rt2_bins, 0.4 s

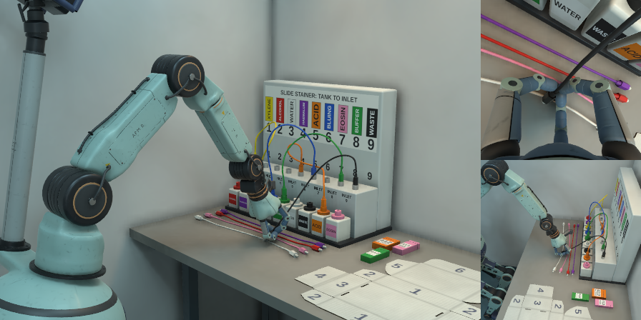R 589 14 21, 47 0 -88, -6 -100 -3, 5, tips 0 -15 132, 4 2 132, -10 6 132. Base. Camera -595 -1218 610, 63 75 -21, 76 -65 0

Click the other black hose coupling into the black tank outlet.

0 128 128 128 128 128 128 255 128 126 129 126 127 128 132 126 128 128 128 128
